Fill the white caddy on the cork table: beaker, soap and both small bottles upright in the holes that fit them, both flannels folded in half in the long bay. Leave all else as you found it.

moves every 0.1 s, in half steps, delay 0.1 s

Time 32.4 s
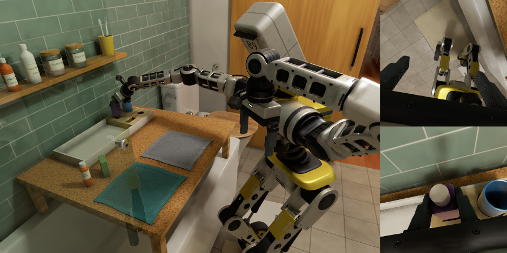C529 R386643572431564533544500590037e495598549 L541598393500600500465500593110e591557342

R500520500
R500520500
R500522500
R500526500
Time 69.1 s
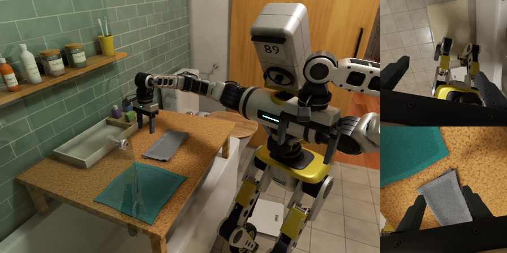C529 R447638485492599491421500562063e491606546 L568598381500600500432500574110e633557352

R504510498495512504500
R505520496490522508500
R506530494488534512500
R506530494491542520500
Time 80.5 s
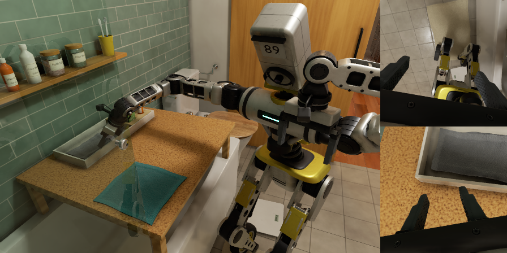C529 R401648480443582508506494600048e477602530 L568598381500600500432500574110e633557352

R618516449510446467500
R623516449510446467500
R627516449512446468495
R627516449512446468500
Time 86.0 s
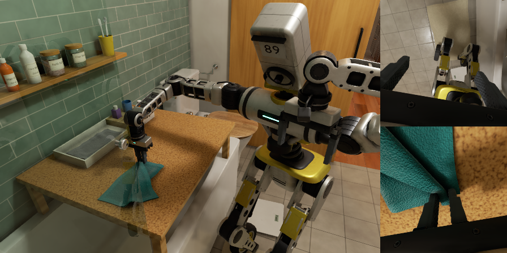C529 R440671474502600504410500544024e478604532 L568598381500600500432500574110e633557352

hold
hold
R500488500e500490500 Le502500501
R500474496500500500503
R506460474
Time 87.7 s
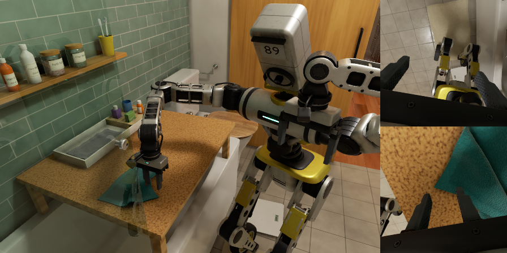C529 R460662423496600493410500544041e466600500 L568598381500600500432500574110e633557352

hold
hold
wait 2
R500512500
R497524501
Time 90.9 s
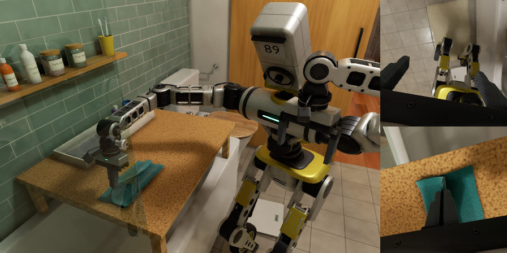C529 R423658421493598483410502544003e465600492 L568598381500600500432500574110e633557352

R447544499498502503500
R456548500496502502500
R469540498
R480526498
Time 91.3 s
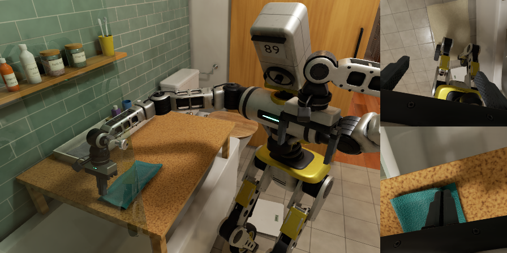C529 R412667420492598481411501545003e465605485 L568598381500600500432500574110e633557352

R491512499
R497504501499500502521
hold
R499500502500500500500
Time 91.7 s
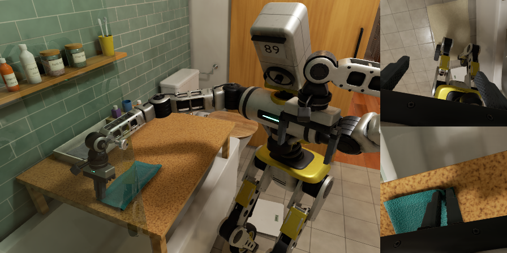C529 R410670420491598480411501545023e465607482 L568598381500600500432500574110e633557352

hold
hold
hold
R500488500
R498474499500502500505
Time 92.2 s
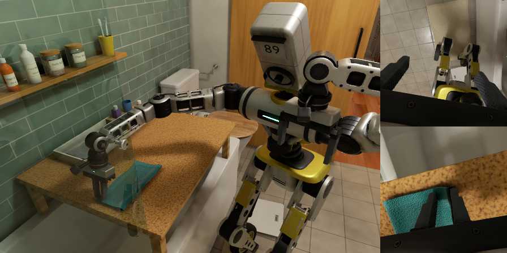C529 R410670420491598480410501545024e465607482 L568598381500600500432500574110e633557352

R499466497496514502500
R505468496492528507506
R511478493490540513500
R512490491490548517505
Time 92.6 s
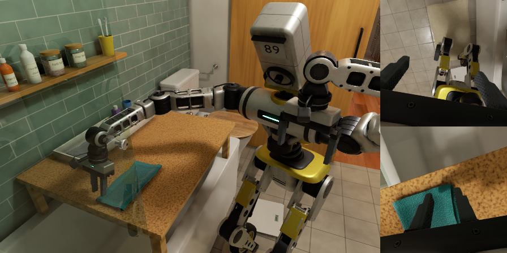C529 R410664420488597479414500551035e465604486 L568598381500600500432500574110e633557352

R511496490491552520500
R506498494492554521505
R506498497492554521500e499488497
R508498498492554521506
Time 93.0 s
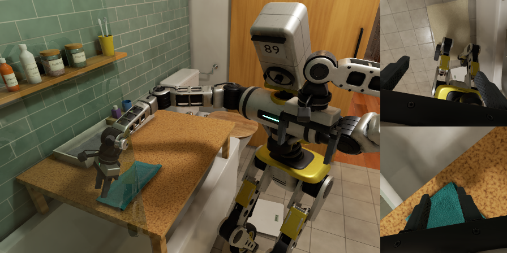C529 R413662418465592482442494581045e465602492 L568598381500600500432500574110e633557352

R508496498492556521500
R508498498492556521505
R508498498492554521500
R510498499493554519505
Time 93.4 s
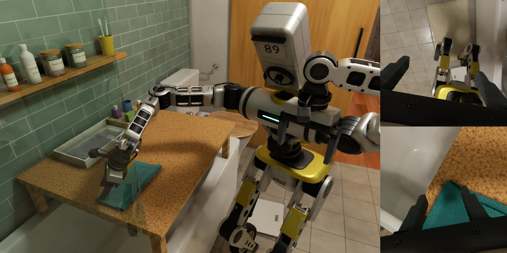C529 R415661418445584495480493598056e465601488 L568598381500600500432500574110e633557352

R512498500493554519500
R512498500492552521500e506504446
R517500498496548519500e509506445
R521500496500542516500e512508444
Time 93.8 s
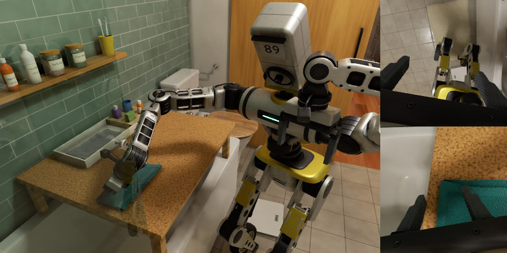C529 R417661417435575515521498598061e466602478 L568598381500600500432500574110e633557352

R518500497503530511500
R510502499503518506500
R504502500
hold
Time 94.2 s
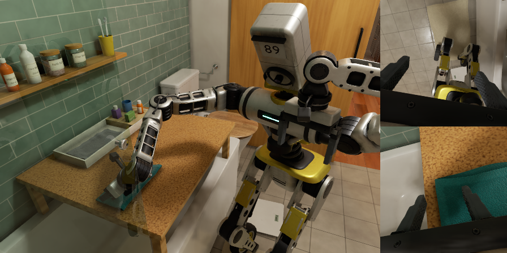C529 R420661417434568532543500590061e468604468 L568598381500600500432500574110e633557352

R500500500500500500500
hold
hold
R500510500
R499522502
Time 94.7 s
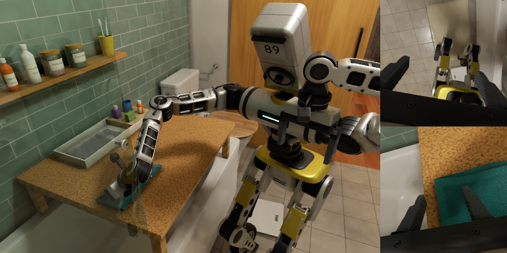C529 R421661417434568532544500590061e468604468 L568598381500600500432500574110e633557352

R496534502
R496542502
R497536501
R500526500
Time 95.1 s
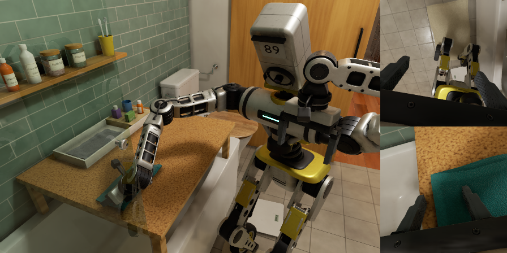C529 R420669417435568532544500590061e469607467 L568598381500600500432500574110e633557352

R500512500
hold
hold
R499506502500500500460
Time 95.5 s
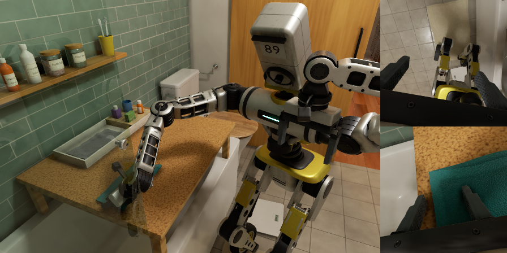C529 R420670417434568532544500590061e469609466 L568598381500600500432500574110e633557352

R499506502498500499460
R500506500498500499490
R501506498498500499490
R500506500498500499490
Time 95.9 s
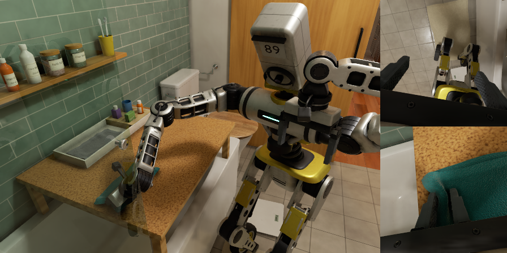C529 R420670417434568532544500590027e469609466 L568598381500600500432500574110e633557352

R500506500498500499493
R500506500501500498493
R500506500501500498493
R502508501499500497495
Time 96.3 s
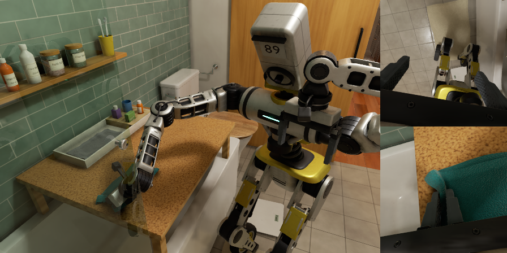C529 R420670417434568533544500590011e469609466 L568598381500600500432500574110e633557352

R502508501498500499495
R502508501498500499495
hold
hold
hold
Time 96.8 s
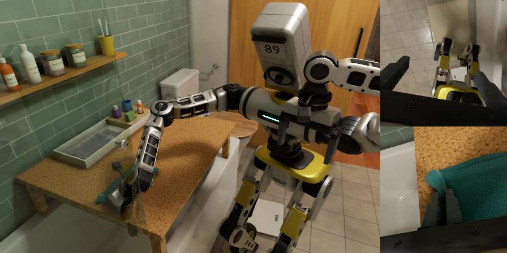C529 R420670417434568532544501590010e469609466 L568598381500600500432500574110e633557352

hold
R502494508
R503474518
R506450534501500498500
R508430546
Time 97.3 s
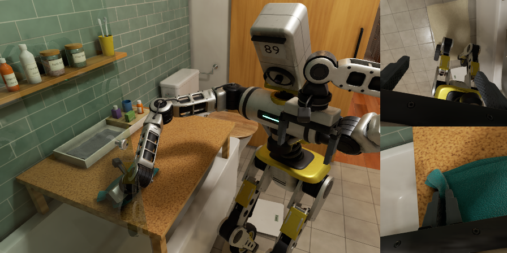C529 R420668419434568532544501590008e468607469 L568598381500600500432500574110e633557352

R508418558
R506414566
R505414570501502498500e498454575
R505418575e503458574
